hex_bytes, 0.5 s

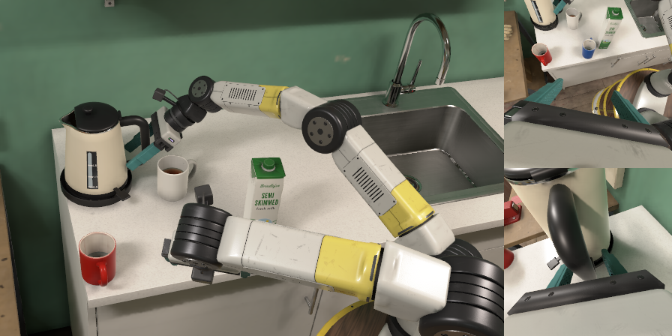R -182 1150 1357, -70 70 -15, -21 0 98, 61. L 27 892 787, 7 83 55, 99 0 -13, 110. Camera 2140, 7 65 76, 99 -11 0

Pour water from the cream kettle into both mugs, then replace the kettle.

8117FD4F3800800800722800800800800800800000
